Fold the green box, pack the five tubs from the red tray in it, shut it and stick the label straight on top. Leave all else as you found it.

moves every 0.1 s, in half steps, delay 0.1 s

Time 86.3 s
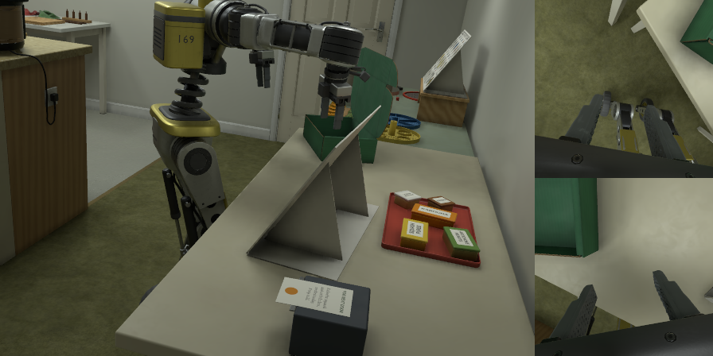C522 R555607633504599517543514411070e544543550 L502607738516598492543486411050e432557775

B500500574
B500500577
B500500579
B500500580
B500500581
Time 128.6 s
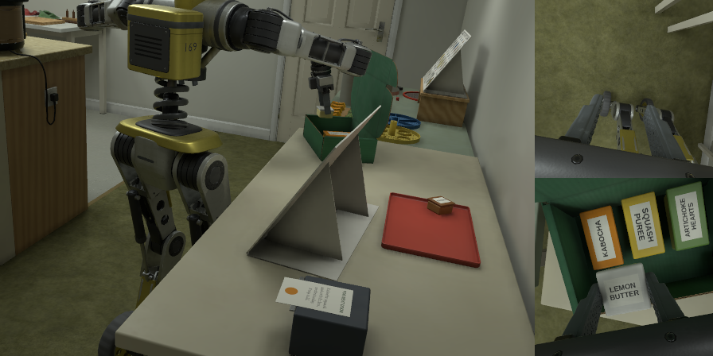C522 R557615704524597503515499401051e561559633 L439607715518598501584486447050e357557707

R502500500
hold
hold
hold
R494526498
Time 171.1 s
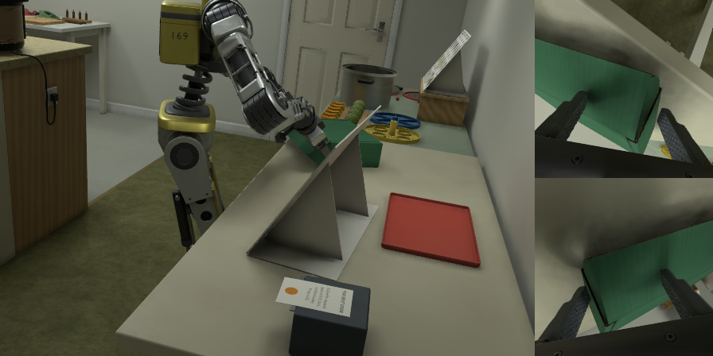C522 R552630646542568559446466577086e505582545 L538630697564571469505535593086e455590768

R489470489486502541500 L484448501487500563486
R488464493488500541500 L522440497493500548500
R486462499490500542473 L568434494500498532460
R479460523492502530500 L597444481505498524467
R469462550495502512460 L608464468505498520462
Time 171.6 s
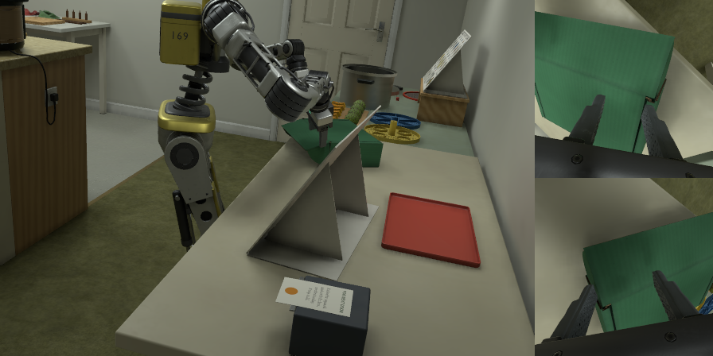C522 R548621644513586549462459583059e518574548 L545614696528590466486539591039e480587768

R462480566496502500460 L610490456507496518500
R458500570496504498471 L609512448507496518491
R458514570 L605530445507496518500
R459526564498502500500 L599542449507496516500
R470520542 L568542466505496510500
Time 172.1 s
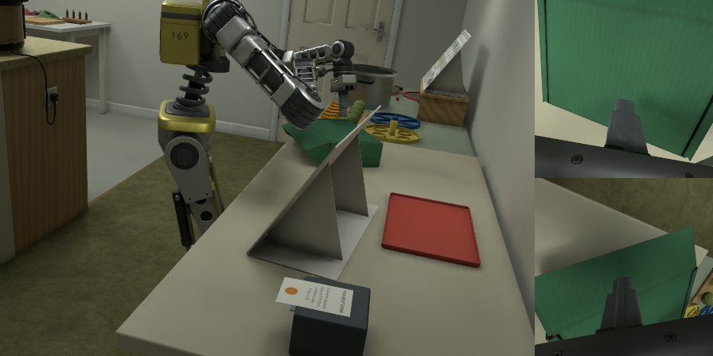C522 R536620664513588546465461585000e528585568 L578617682508596472476529593000e517583739

R487508517500502500500 L527536487
L504530500
L500524502
L502516502
L500508500500500500500
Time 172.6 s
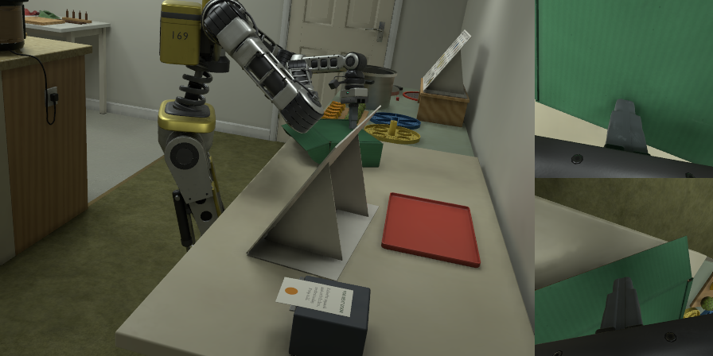C522 R534621666513588546465461585000e528586570 L581623681508596473475528593000e519584736

hold
hold
R504526498500498500500
R510550499
R516556501
R524552505
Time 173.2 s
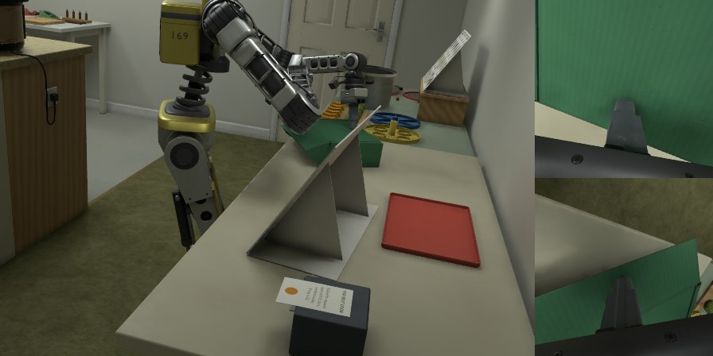C522 R535628666513588546465461585000e526588569 L581623681508596474475527593000e519584736

R534548508
R540544510
R538534508 L498506500
R536524508 L496506500
R536516508 L494508500
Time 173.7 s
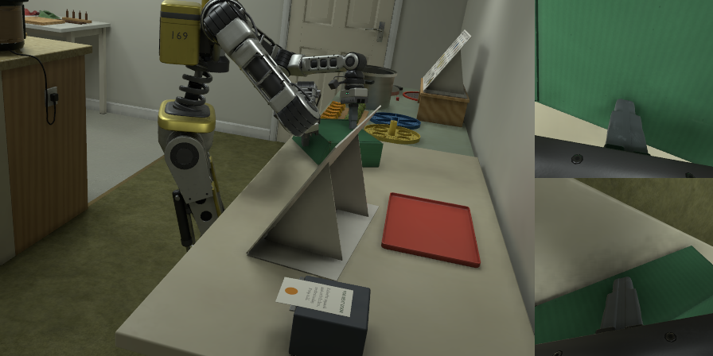C522 R543637669513588546464460585000e527589572 L581623681508596474475528593000e519584736

R534510506 L492508498
R526506503
hold
hold
hold
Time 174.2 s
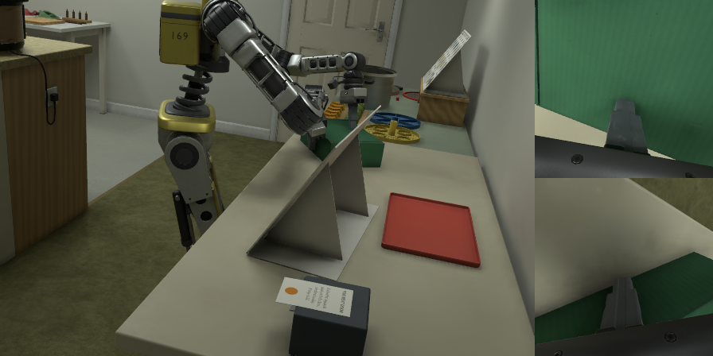C522 R548639669512588545465461585000e528589573 L581623681508596474475528593000e518584736

R499458480 L496480500
R492414458500500498500 L496454500502500502510
R503396442500500498500 L502438500506500502508
R523392437500502500500 L504438500510500503509
R534394432500504500500 L506440500512500505500
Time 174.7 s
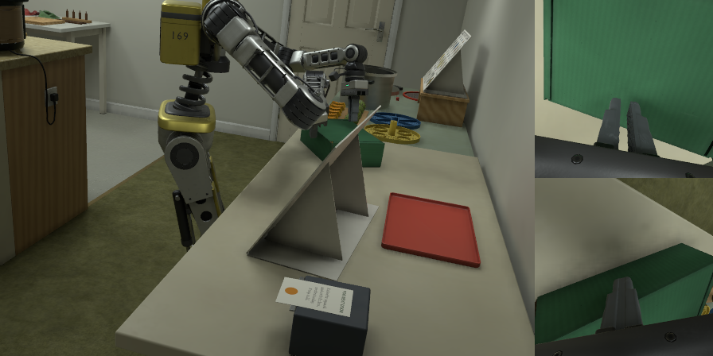C522 R549622660513588546465461585000e529578562 L580613681507597477475524594006e522579735

R534396428500506500500 L508442500514500505506
R534400422498512500500 L508440502514498503500e529450485
R534404416496522500500 L506440502514498503506e528438493
R535410410494536500500 L506440502514500505500e528428493
R533416406490550499500 L506440500514500505506e524422493
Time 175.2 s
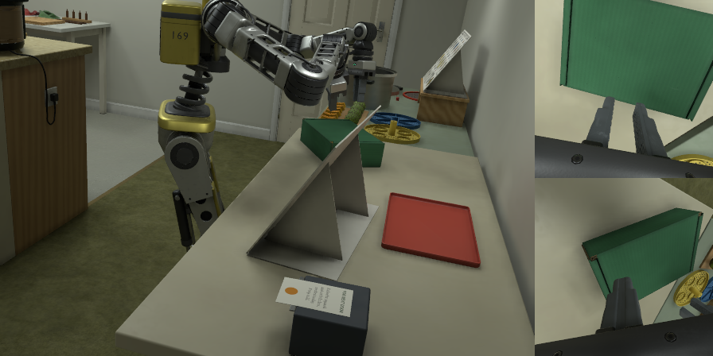C522 R558594638520589542477463590000e525561547 L582597681504599489473511596024e530563732

R531422399490560497500 L508440500514498505500e521420489
R532426396490564493500 L508444502514498503500e515428487
R528432391492564492500 L504466502508500502500e509454490
R524436387495564490500 Le502484498
R522442383495564488500 L500500500500500500500
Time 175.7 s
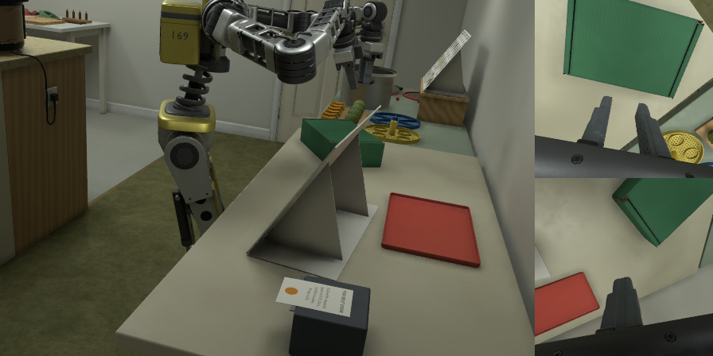C522 R567573609542589517529469591000e515549538 L584584681500600500472500596030e534548730

R518446379495564486500
R515450373497562482500
R511456368497560480510
R507462366499558478507
R503466366499556474503
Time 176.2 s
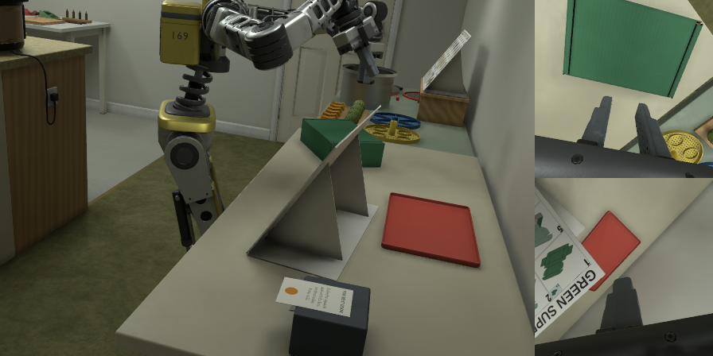C522 R572560575557581485570462561010e497542529 L584584681500600500472500596030e534548730

R499470366500554470500
R497474366500550468505
R497476366502546466500
R495474366502544464504e424482500
R493476365502540462500
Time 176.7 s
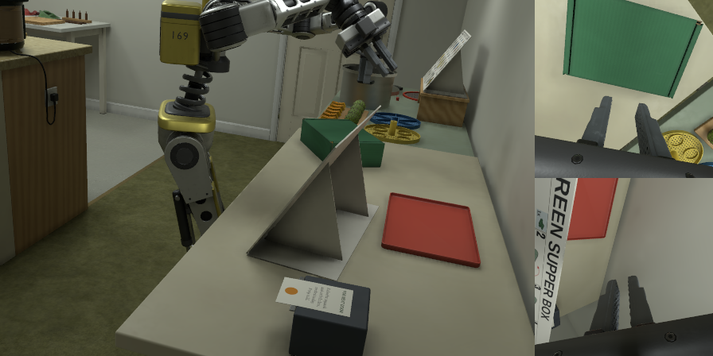C522 R572552537564563456576439523017e474535527 L584584681500600500472500596030e534548730

R493478367502536458504
R489480367504532456500
R483484369504530454504
R473494372505526452500e453512510
R460504378504520454504
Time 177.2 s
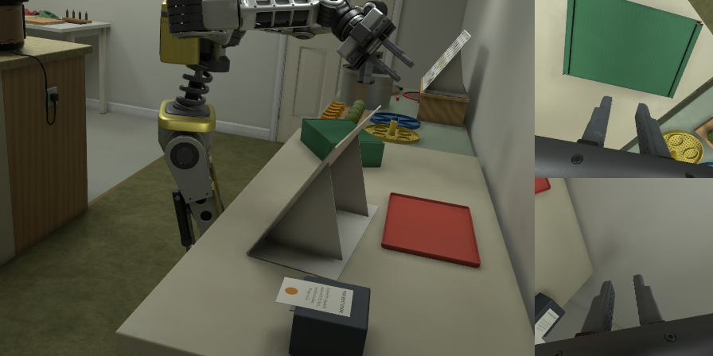C522 R569546500567538437548412498025e458534529 L584584681500600500472500596030e534548730

R446518387504512462500
R433532398503504472504
R425546412503496486500
R416556423500492496503
R411560435500492500500
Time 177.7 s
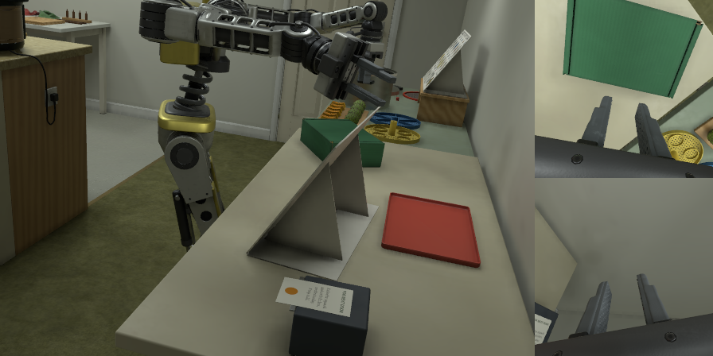C522 R554553473571523434524403492033e446537533 L584584681500600500472500596030e534548730

R409562441500490500500
R407564443500490500500
R407568445500492500500
R409570443500494500500
R415572441500496500500
